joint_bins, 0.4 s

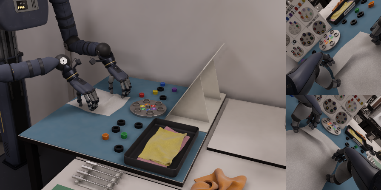R joints 22 15 -64 97 -4 -70 54, 445 23 19, 1 0 -100, 97 24 1, 55, tips 15 12 125, 21 81 125, 4 82 126, -13 83 121, -27 84 109. L joints -2 13 -13 105 2 -68 19, 472 205 20, -5 0 -100, -100 -3 5, 55, tips 15 -12 124, 21 -82 126, 4 -82 125, -13 -83 122, -27 -84 109. Torso joints 770. Base. Camera 1391 -921 670, -51 75 -41, 82 57 2

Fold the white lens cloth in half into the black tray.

128 129 129 128 129 130 128 147 128 128 128 128 128 128 128 128 128 128 128 128 128 128 128 128 128 128 128 128 128 128 147 128 128 128 128 128 128 128 128 128 128 128 128 128 128 128 128 128 128 128
